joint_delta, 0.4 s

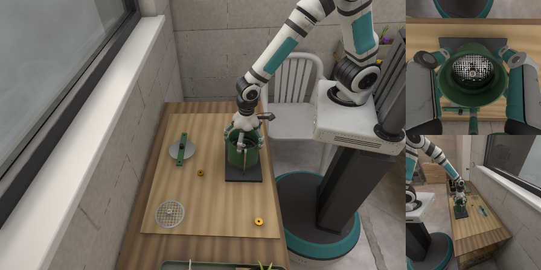R joints -32 19 124 0 37 -20, 419 228 162, 0 0 -100, 61 79 0, 128, tips 0 -73 147, 68 -22 147, 42 58 147, -42 59 147, -70 -22 147. Torso joints 728. Base. Camera 299 939 903, 28 -65 -70, -94 -33 -6

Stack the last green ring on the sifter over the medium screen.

R501497501501502498507t500495500i505498500m503504500r497503500l496498500
